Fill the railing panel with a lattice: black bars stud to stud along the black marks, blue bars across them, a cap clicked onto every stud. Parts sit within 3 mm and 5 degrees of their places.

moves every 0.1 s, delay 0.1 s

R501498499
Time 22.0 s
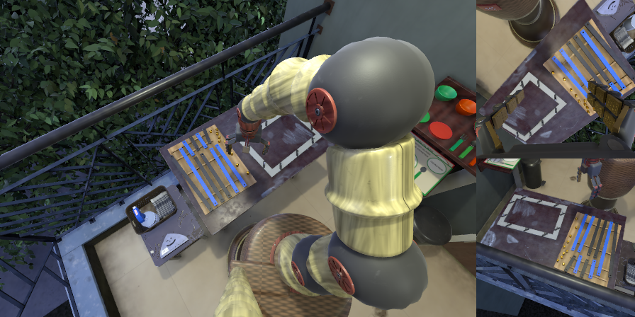C565 R512694346500600500401500511132e535543283

B503497500
B511490500
R502499500 B521480500
B529473500
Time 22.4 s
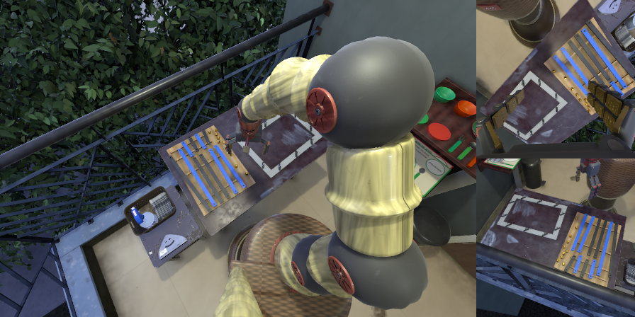C565 R513694347501600500401501511132e538543286

B532470499
B530472499
B524478500
B514487500
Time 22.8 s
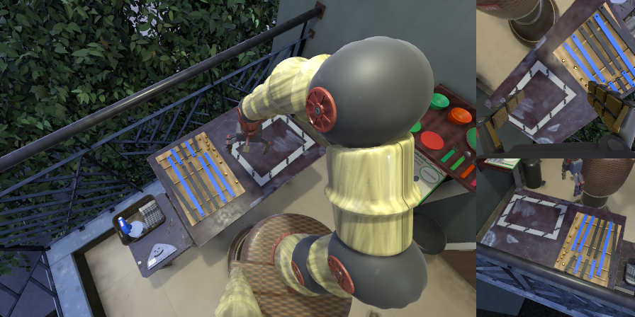C565 R511694345500600499401500511132e534544282

hold
hold
hold
hold
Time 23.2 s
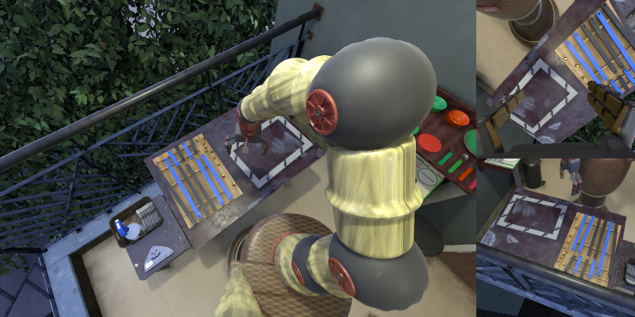C565 R512694346500600500401501511132e536543284

hold
hold
hold
hold
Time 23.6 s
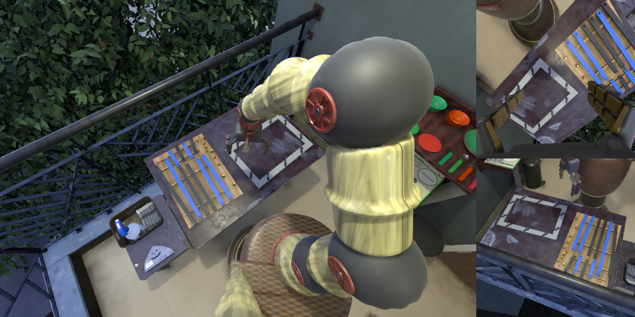C565 R512694346500600499401500511132e535543283

R495501501500499500460
R489505504500498500460
R478511508500495500460
R469516511500493500500
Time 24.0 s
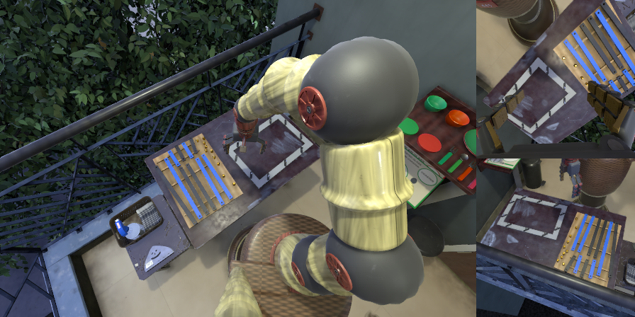C565 R507697348501600499400501507132e532546288

R461519513500492501500
R458521514501492501460
R457521514501492501460
R457521515501491501460
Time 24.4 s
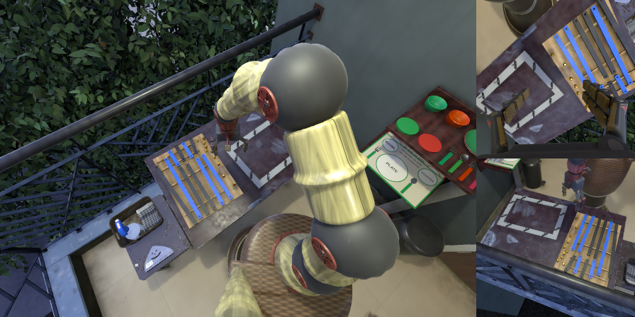C565 R489706354501600499400501495107e520555297

R457521515501491501460
R457521515501491501460
R457521515501491502460
R457521516501491502460
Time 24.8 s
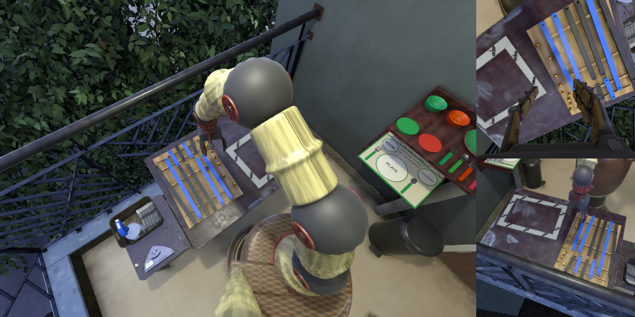C565 R470716361501600499402501481070e508567305

R457521516501491501460
R457521515501491501500
R457521515501491501500
R457520515500491501500
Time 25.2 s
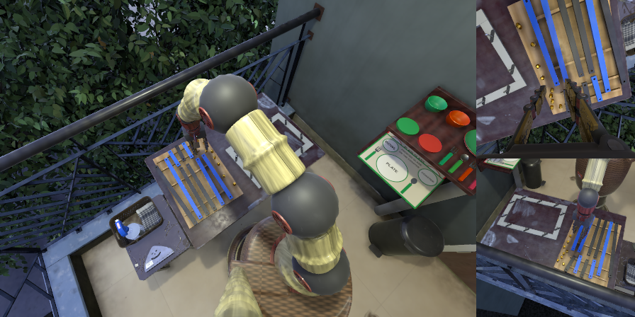C565 R452727368502600499405501468034e496581311

R457520516501491501500
R457521516501491502500
R457521515501491502500
R458520515501492501500
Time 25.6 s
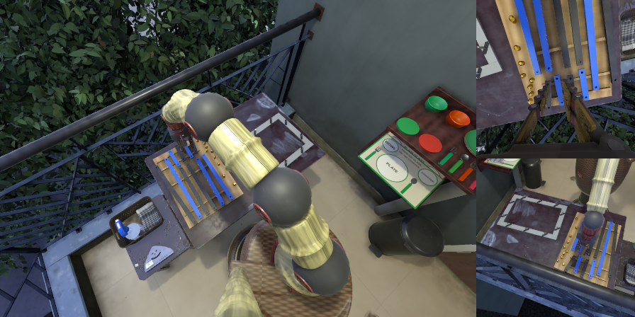C565 R433737375501600499410501456030e486598315

R464518513501493501500
R472517510501494501500
R484513506
R494509502501499501500
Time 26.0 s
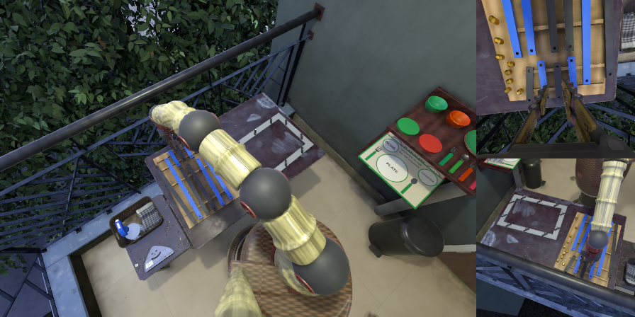C565 R421745379502600499414501449030e479614317

R499503500
hold
hold
hold
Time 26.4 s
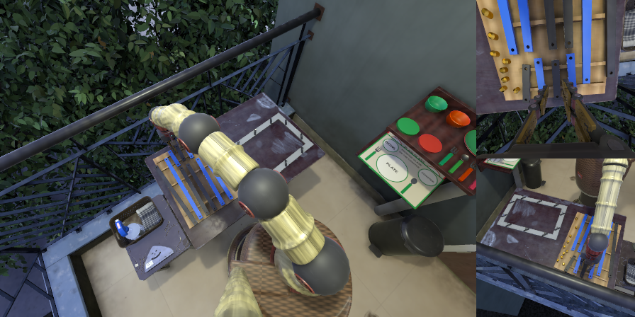C565 R420746380501600500414501449030e479615317

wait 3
R502497499
R502496498
R502496498
hold
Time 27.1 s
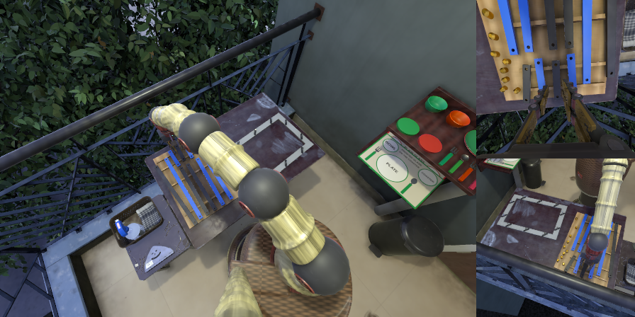C565 R420746379501600500414501449030e479614317

hold
R501499499
R501504499
R500510498
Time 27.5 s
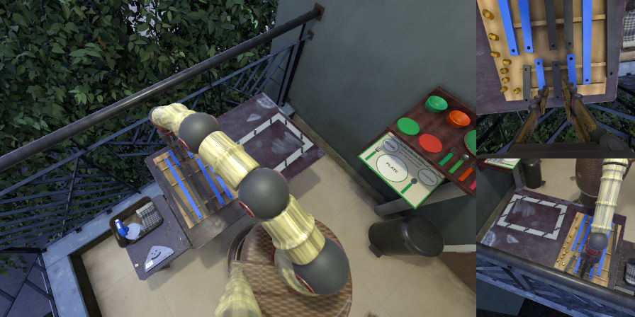C565 R420747379501600500414501449030e479615317

R500518497500499500500
R500523497
R500520497
R500512498500500501490
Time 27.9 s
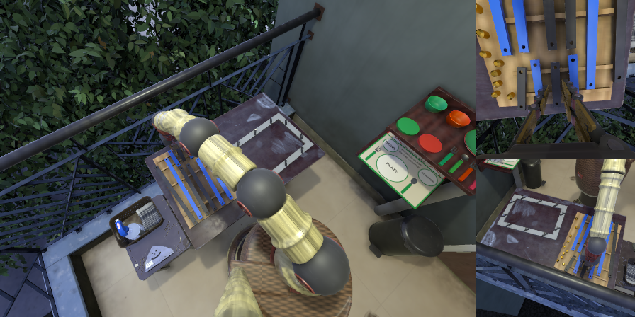C565 R420756379501600500415501448030e478622318

R501505499
hold
hold
hold
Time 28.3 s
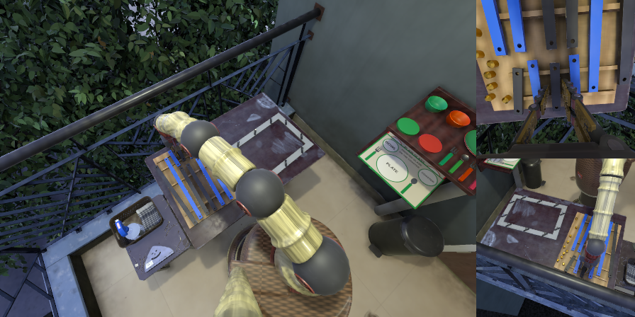C565 R420758379500600500415500448024e478624318

R501498499500500500490
hold
hold
R501498499500500500492
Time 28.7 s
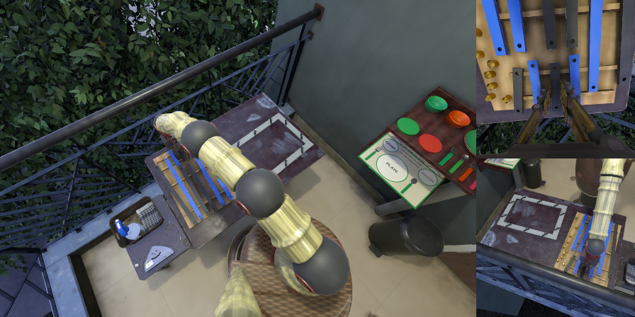C565 R420758379500600500415500448020e478624318

hold
hold
hold
hold
R501492499
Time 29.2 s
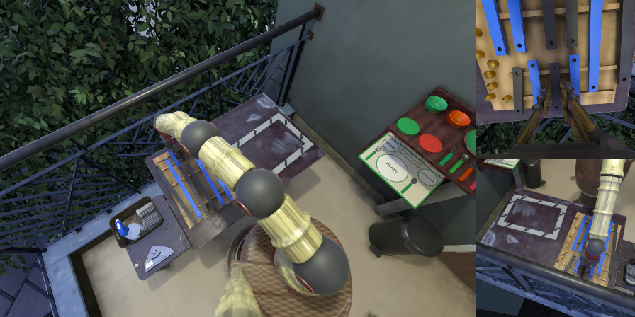C565 R420758379500600500415500448020e478624318

R502484499
R507471499500502500500
R517465499500504500500
R533471501500507500500
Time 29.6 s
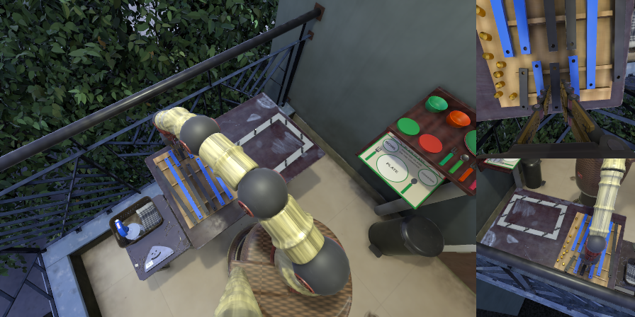C565 R423749379500600500413500450020e481613317

R547484502500510500500
R553494502500512500500
R553496503500512499500
R553498502499512499500
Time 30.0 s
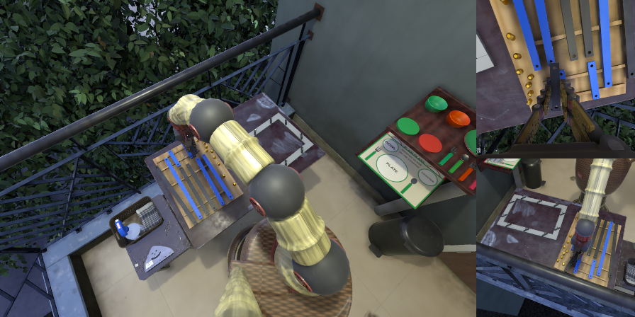C565 R444745380500600500406500465020e491602320

R553498502500512499500
R553497502500512500500
R553497502500512500500
R553498502500511499500
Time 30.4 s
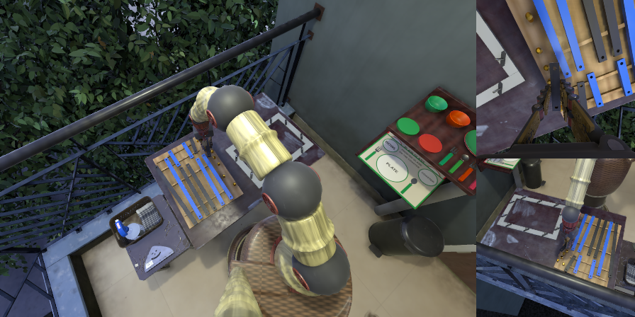C565 R467745381499600500401499483020e502595323

R553498502500511499500
R552498502500512499500
R552498502500512499500
R548500502500511499500
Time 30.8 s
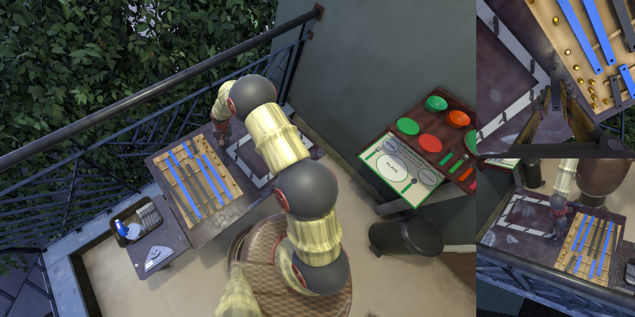C565 R489745382500600500400500501020e514590326

R540502501500509500500
R527506500500506500500
R514509500500503499500
R506510499500501499500
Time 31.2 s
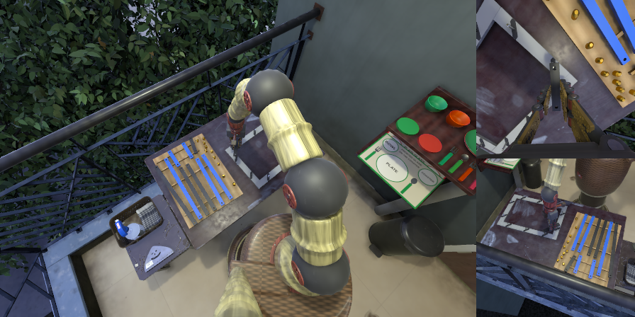C565 R501749383500600499401500511020e520591328

R502508499
R500503500
hold
hold
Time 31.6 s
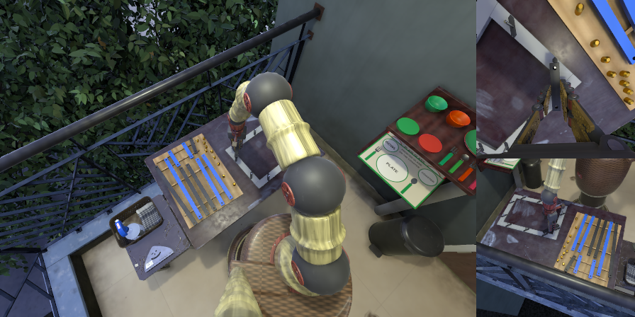C565 R502751383500600500401500511020e520594329

hold
R501499499
R501501499
hold
hold
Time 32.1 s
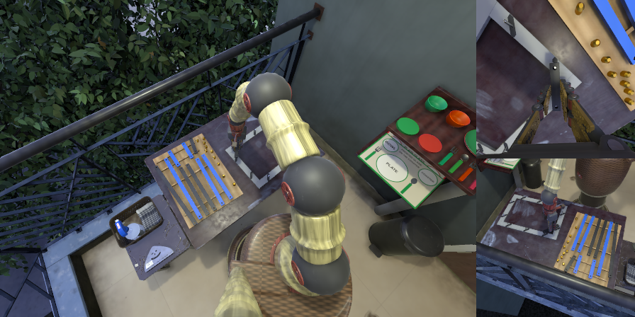C565 R502752383500600500401500511020e520594329

hold
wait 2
R500499499
R500501500
R500502500
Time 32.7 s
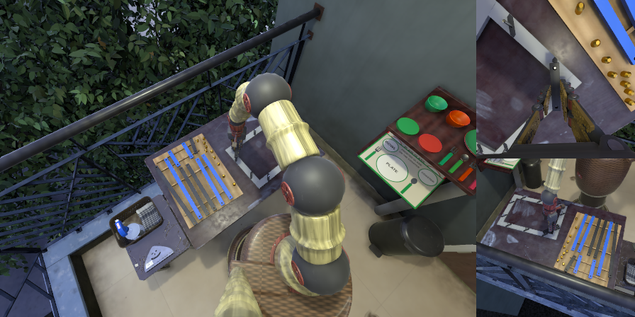C565 R502753383500600500401500511020e520595330

R500502499
hold
R501498499
hold
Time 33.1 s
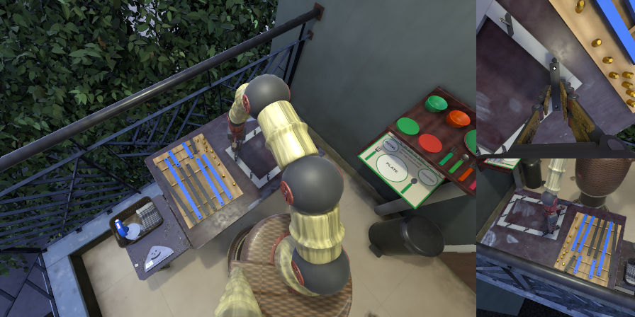C565 R502754383500600500401500511020e520596330

hold
hold
R500504500
R500510499
R501512499
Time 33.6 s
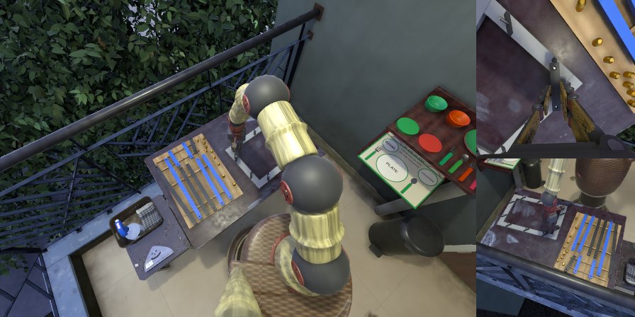C565 R501757383500600499401500511020e520598331

R501510499501500500510
R501505499500500500509
hold
hold
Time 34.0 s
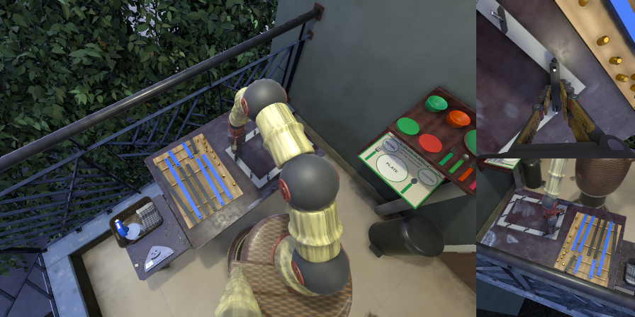C565 R502760383501600499401501511020e519601332

hold
hold
hold
hold
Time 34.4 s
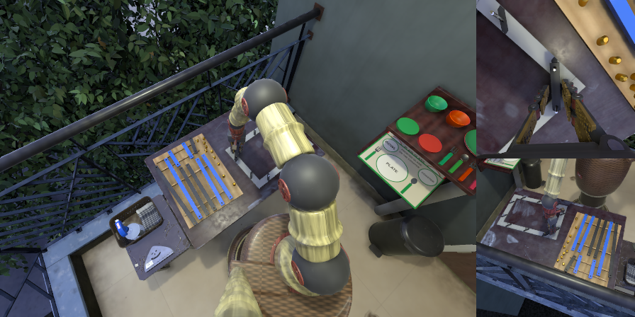C565 R502760383500600499401501511029e519601332

hold
hold
R501492499
R500484499
R497471496501499500500
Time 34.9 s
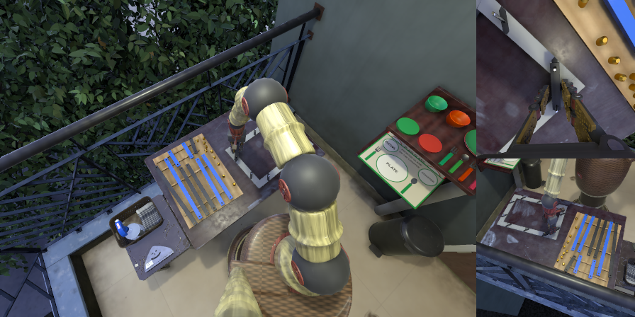C565 R501757383500600499401500511029e520598331

R493464490500497500500
R482469479500492500500
R472482468500488500500
R466492461500487500500
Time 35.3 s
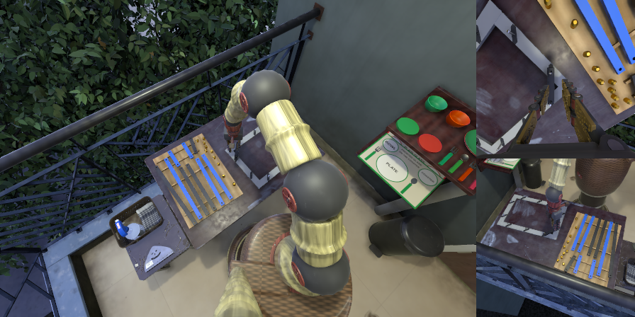C565 R494746375500600500400500500029e515587323

R465497461499486500500
R466499459499486500500
R466499460500486501500
R466498460500485501500
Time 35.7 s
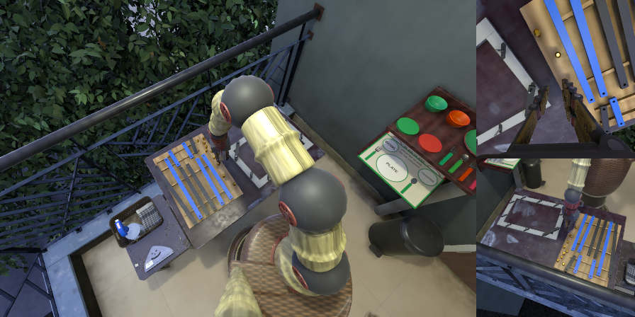C565 R479745358501600501402501479029e505584314

R466498460499485501500
R465498460499486501500
R466499460499486500500
R467499462499486500500
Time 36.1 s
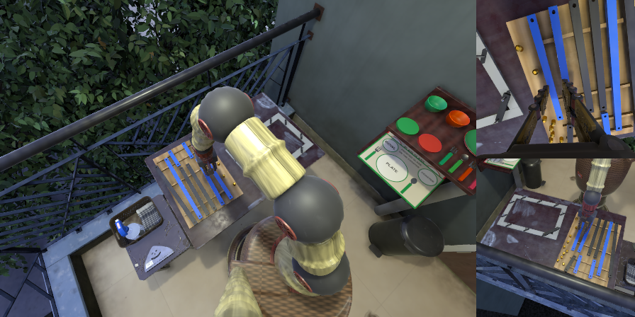C565 R464745341501600500409501458029e495582305

R469501465500488501500
R477506473500491501500
R486512482499494501500
R493513492499497501500
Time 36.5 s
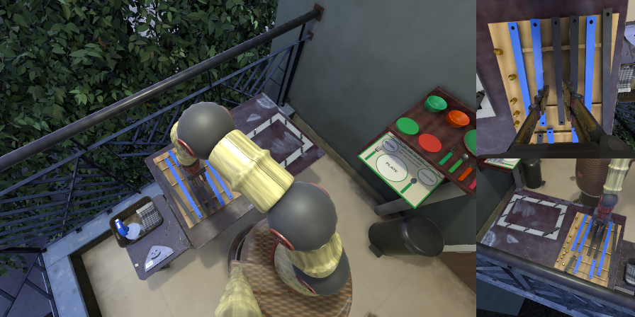C565 R453749330501600500416501445029e487585299

R499510497
R501505499
hold
hold
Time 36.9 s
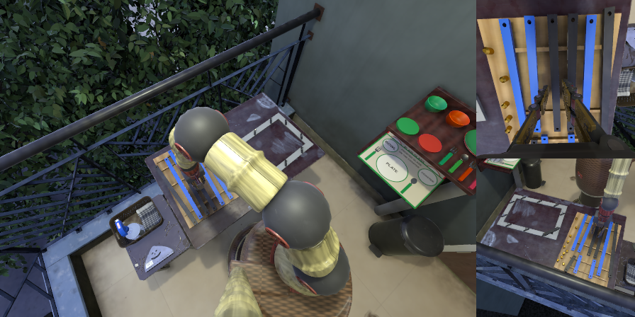C565 R453752329500600500417500445029e486587300

hold
R501503500
R501508499
R501513499
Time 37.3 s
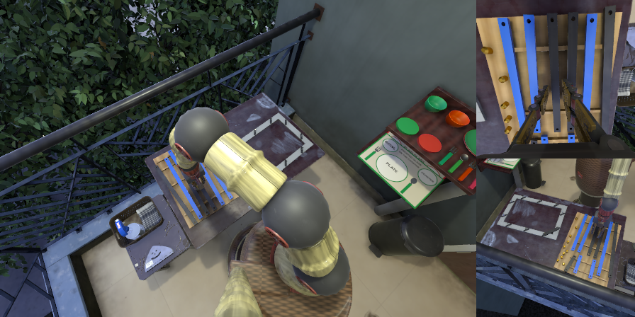C565 R453754329500600500417500445029e485589300

R501513499500500500491
R501509499
hold
R500499500
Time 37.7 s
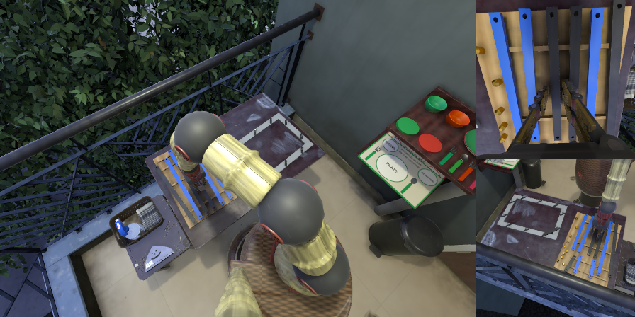C565 R453759329500600499417500445029e484593301

hold
R501498499501500500490
hold
hold
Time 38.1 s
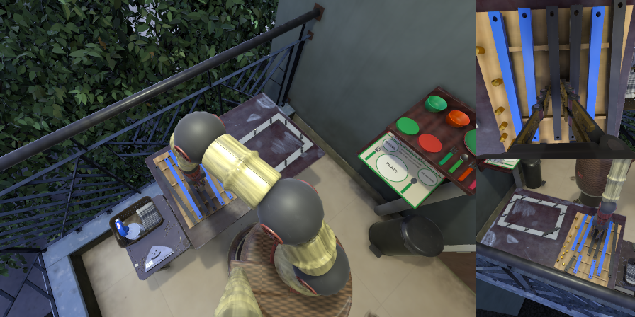C565 R453759329500600500417500445021e484593301

R500498499500500500492
hold
hold
hold
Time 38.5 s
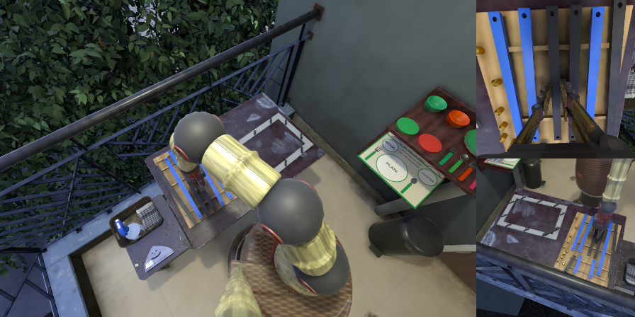C565 R453759329500600500417500445020e484593301

R501498500
hold
hold
R500498500
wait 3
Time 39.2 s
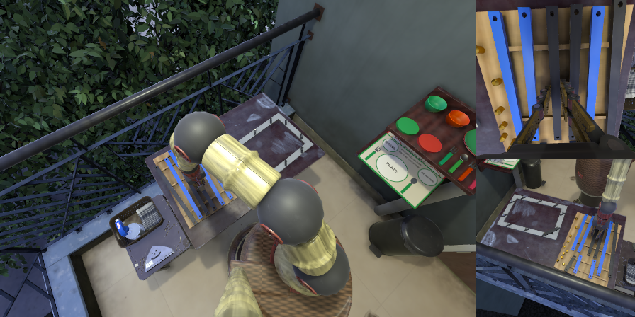C565 R453759330500600500417500445020e484593301

R501491499
R502482500
R508470505500502501500
R518463511500505500500
R531471521500508500500
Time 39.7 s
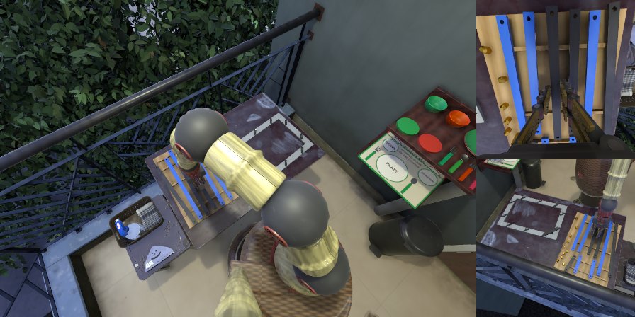C565 R456750331500600500416500447020e490584300

R541486529500511500500
R547496531499513500500
R546497532500513499500
R546497532501512499500
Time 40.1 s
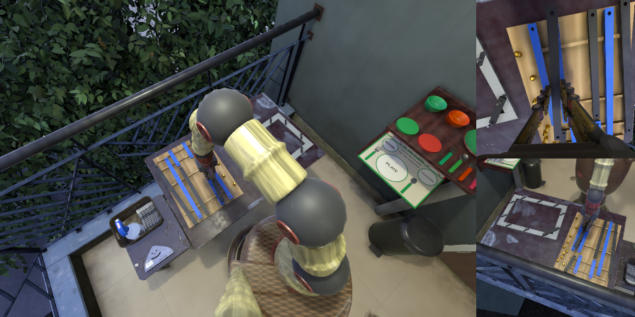C565 R472746343499600499408499462020e502581309

R546497532501512499500
R546497532501512499500
R546497533501513500500
R546497532501513500500
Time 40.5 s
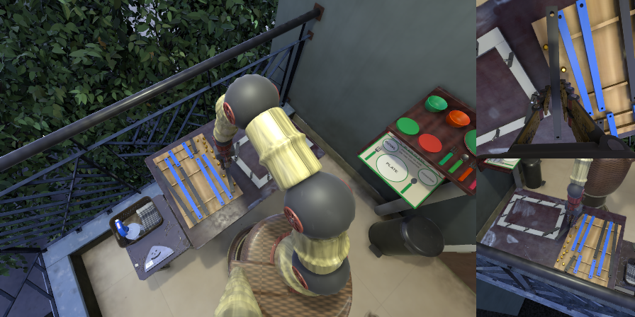C565 R492745357500600500402500479020e515582317

R547497532500512499500
R546498532500512499500
R545498532501512499500
R542499530501512499500
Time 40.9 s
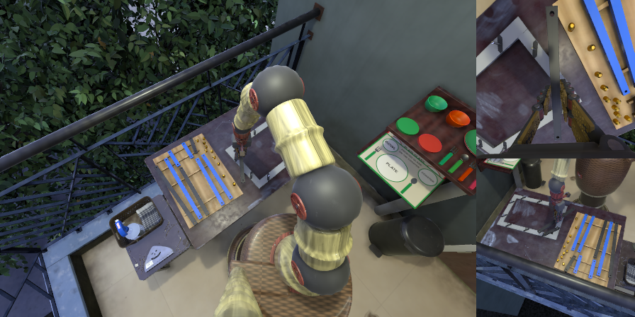C565 R511746371499600499400499498020e528584324

R536502525501510499500
R524507517501506500500
R513510509501503500500
R505510503
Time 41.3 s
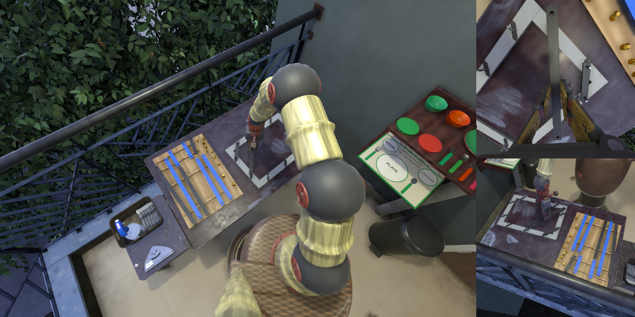C565 R524749380499600499401499510020e534589329

R502508500
hold
R500498499
hold
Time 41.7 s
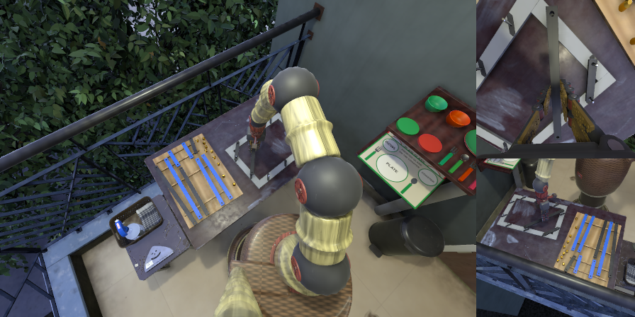C565 R525752381500600500401500510020e535591330

hold
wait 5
R501500499
R501503499
R501504499
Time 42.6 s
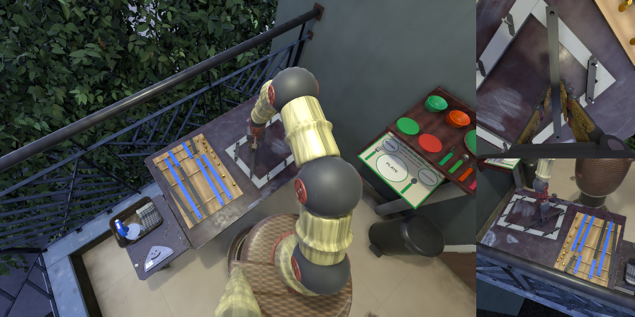C565 R525753381500600500401500510020e534592331

R501502499
hold
R500497499
hold
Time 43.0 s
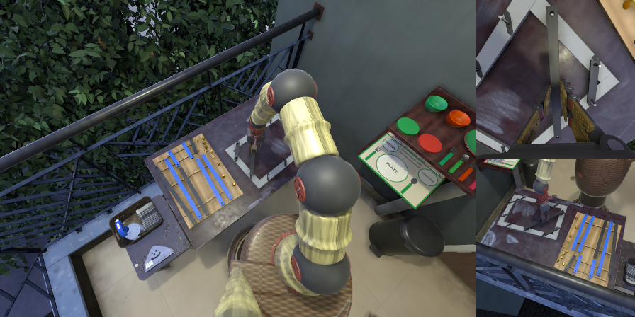C565 R525755381500600500401500510020e534593331

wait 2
R501500499
R501504499
R501508499
R501510499
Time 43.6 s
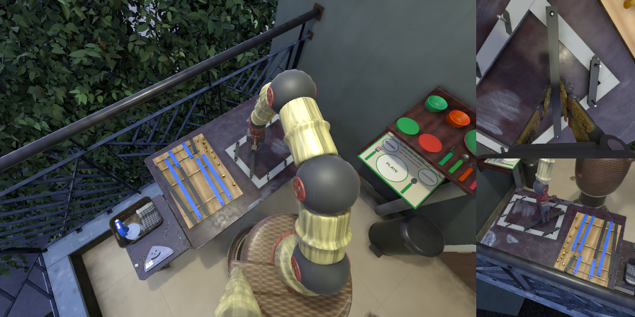C565 R525757381500600500401500510020e534595332

R501508499
R500505499500500500510
R500501499500500500508
hold
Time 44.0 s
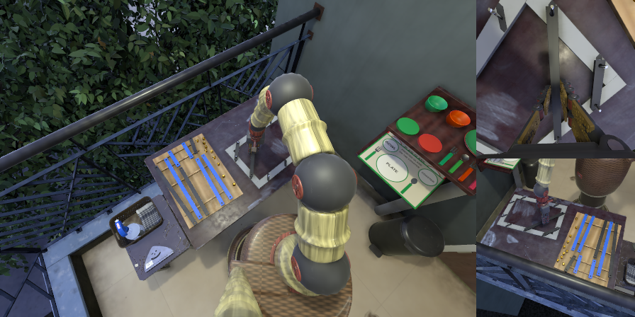C565 R525761381500600500401500510020e534598333

hold
hold
hold
hold
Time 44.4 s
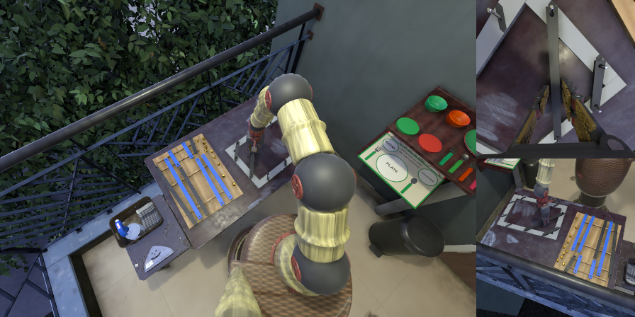C565 R525761381500600500401500510030e534598333

hold
hold
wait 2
R501491499
R500483499
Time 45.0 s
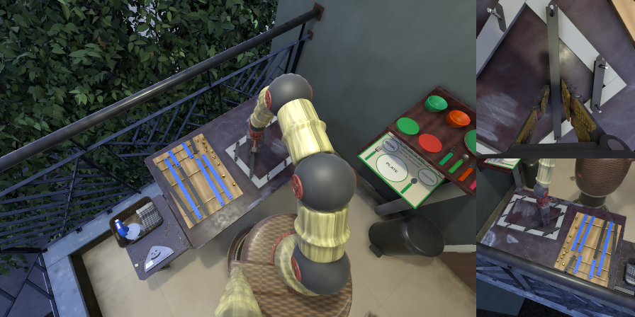C565 R525761381500600500401500510028e534597333

R497470497500499500500
R491462492500498500500
R477468483500495500500
R464482473500491500500
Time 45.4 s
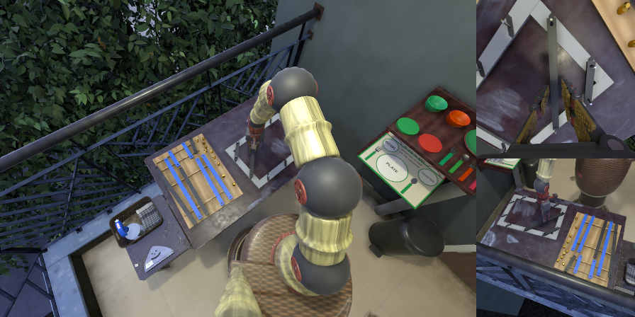C565 R522748379500600500400500508028e531586326

R457493468500489500500
R456497469500489500500
R457499468499490500500
R457498468499490501500
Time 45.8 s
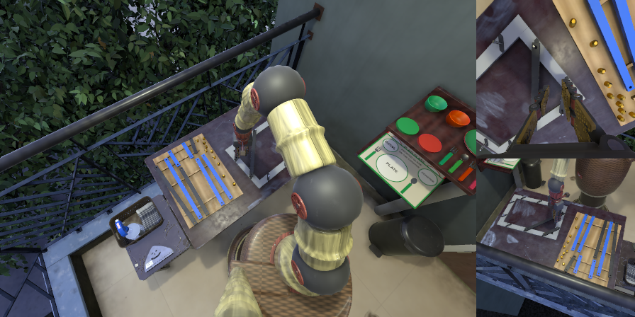C565 R504746366501600501400501492028e519583320

R456498467499489501500
R456499468500489501500
R456499468500489501500
R456498468500489501500
